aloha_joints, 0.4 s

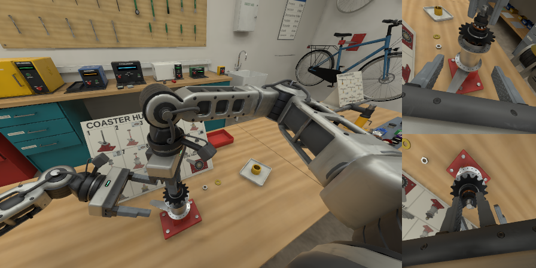R joints 93 32 -83 120 -83 96 -147, 337 -77 180, 0 0 -100, -83 56 0, 24. L joints 63 38 -79 95 -44 59 -81, 372 -11 124, -37 -85 -37, -92 40 0, 80. Torso joints 433. Base. Camera 119 -40 474, 74 -38 -56, -45 -89 0
[1.102, 0.668, -1.372, 1.657, -0.775, 1.034, -1.419, 0.73, 1.628, 0.556, -1.441, 2.100, -1.446, 1.683, -2.561, 0.22, 0.433, 0.000, 0.000, 0.000]

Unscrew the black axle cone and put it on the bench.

[1.102, 0.668, -1.372, 1.657, -0.775, 1.034, -1.419, 0.73, 1.636, 0.557, -1.448, 2.100, -1.443, 1.677, -2.253, 0.22, 0.433, 0.000, 0.000, 0.000]
